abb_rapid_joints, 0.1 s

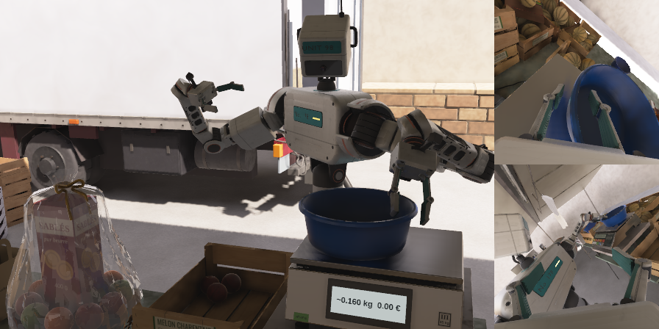R joints 58 35 -23 107 -68 93 -40, 394 -98 422, -40 91 -7, 84 34 -42, 144. L joints 115 122 -89 117 -152 90 35, 337 829 246, 53 59 -61, 84 -44 30, 58. Torso joints 337. Camera 1155 1763 657, -39 -89 -24, -91 41 -3
T_ROB_R: MoveAbsJ [58.4,34.8,-23.5,107.3,-68.3,92.8,-40.4], vmax, fine, tool0;
T_ROB_R: g_MoveTo 143.9;
T_ROB_L: MoveAbsJ [115.1,121.7,-88.6,116.8,-151.7,89.7,34.8], vmax, fine, tool0;
T_ROB_L: g_MoveTo 58.3;
Set_torso [336.8];

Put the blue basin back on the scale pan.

T_ROB_R: MoveAbsJ [58.4,34.8,-23.5,107.4,-68.3,92.8,-40.4], vmax, fine, tool0;
T_ROB_R: g_MoveTo 144.0;
T_ROB_L: MoveAbsJ [113.8,122.9,-84.8,119.7,-151.3,93.2,33.7], vmax, fine, tool0;
